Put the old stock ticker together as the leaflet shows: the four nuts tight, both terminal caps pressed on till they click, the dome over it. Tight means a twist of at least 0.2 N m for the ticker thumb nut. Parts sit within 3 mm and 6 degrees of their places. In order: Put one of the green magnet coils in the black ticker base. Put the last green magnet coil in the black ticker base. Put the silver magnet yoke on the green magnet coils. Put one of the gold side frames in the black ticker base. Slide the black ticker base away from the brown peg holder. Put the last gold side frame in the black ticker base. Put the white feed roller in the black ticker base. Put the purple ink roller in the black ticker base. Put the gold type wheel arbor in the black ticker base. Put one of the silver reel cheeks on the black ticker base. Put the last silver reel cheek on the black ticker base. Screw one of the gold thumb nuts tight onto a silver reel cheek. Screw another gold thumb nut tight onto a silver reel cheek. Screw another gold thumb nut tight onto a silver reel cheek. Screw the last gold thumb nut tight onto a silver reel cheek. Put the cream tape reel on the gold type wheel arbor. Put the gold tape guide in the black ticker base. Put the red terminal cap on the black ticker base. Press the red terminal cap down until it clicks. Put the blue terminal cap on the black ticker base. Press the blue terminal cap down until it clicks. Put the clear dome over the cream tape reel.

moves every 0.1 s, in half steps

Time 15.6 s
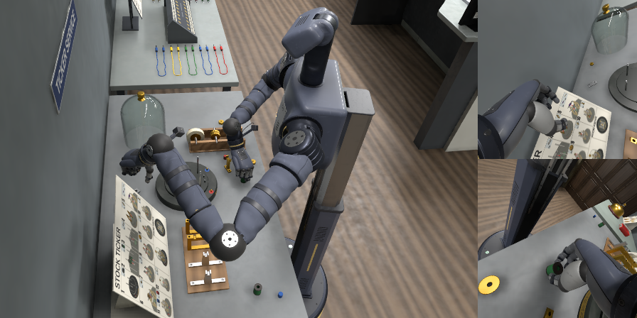C544 R524819557500600501552500415010t515530624i515565625m507544569r490540561l479539554e549755641 L436743479500600500584500445023t515479624i515427625m506456574r490459566l479461560e504722408

hold
R500496500m500500497r500501498l500501498
R500484500
R497468499500502500500m500500497r500501498
R483454496500510500500
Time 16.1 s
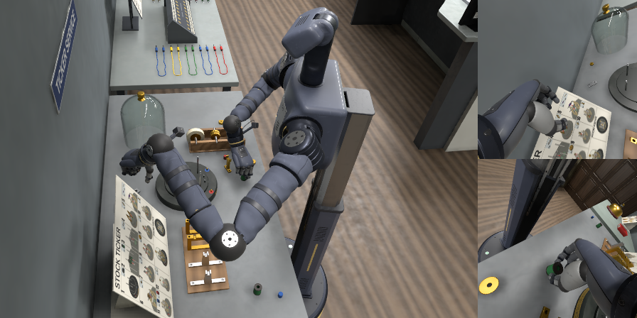C544 R524814556500600501551500414010t515530624i515565625m507544564r490541557l478540552e548754642 L436743479500600500584500445023t515479624i515427625m506456574r490459566l479461560e504722408

R466446490500518500500m500501498r500501499l500501499
R448450482500526500500
R437456478499532498500
R434458479500536500500r499502499
R434458479500536500500
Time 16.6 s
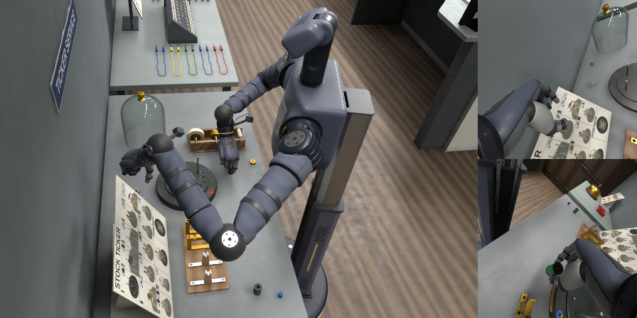C544 R508801552500600501525501403010t515530624i515565625m507545563r490542556l478541551e542754640 L436743479500600500584500445023t515479624i515427625m506456574r490459566l479461560e504722408

R434458479498534501500
R434458479498534501500
R434458479500536500500
R432458480501536502500
R434460479501534502500
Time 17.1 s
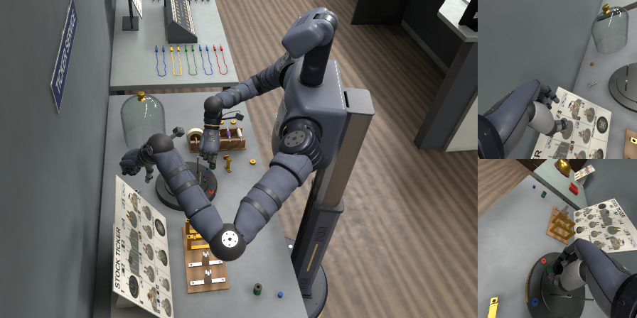C544 R489790546500600500492500400010t515530624i515565625m507545563r490543556l478541551e534757634 L436743479500600500584500445023t515479624i515427625m506456574r490459566l479461560e504722408

R434458479500534500500
R434460479500534500500
R434466479500534500500
R435488479500534500500
R439516481501532502500
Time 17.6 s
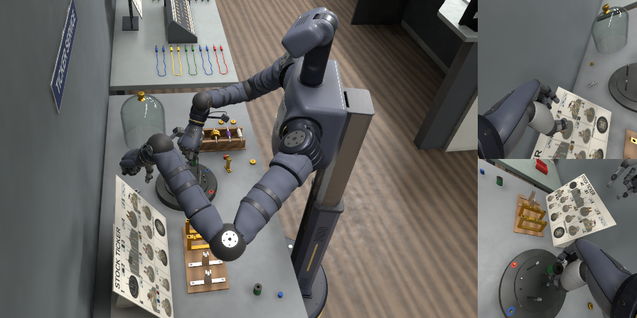C544 R471783540501600500460501408010t515530624i515565625m507545563r490543556l478541551e523759624 L436743479500600500584500445023t515479624i515427625m506456574r490459566l479461560e504722408

R458550487501524502500
R477570492501512502500
R492562497501504502500
R500542500
R503522501
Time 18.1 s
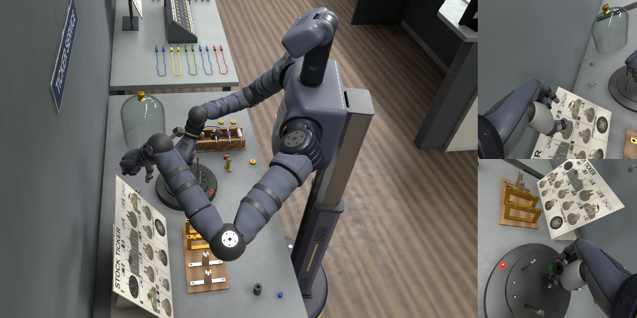C544 R466797539501600501452501412010t515530624i515565625m507545563r490543556l478541551e525763620 L436743480500600500584500445023t515479624i515427625m506456574r490459566l479461560e504722408

hold
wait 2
R501502502
R503506501498500501500
R503510503499502503500
R503510503
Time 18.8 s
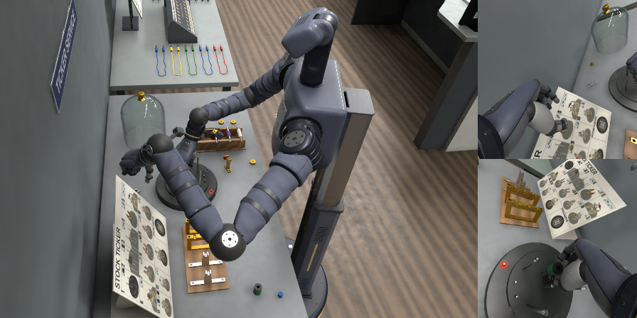C544 R466798539500600500452500412010t515530624i515565625m507545563r490543556l478541551e527763620 L436743479500600500584500445023t515479624i515427625m506456574r490459566l479461560e504722408

R503510501
R502510499
R500510500
hold
hold
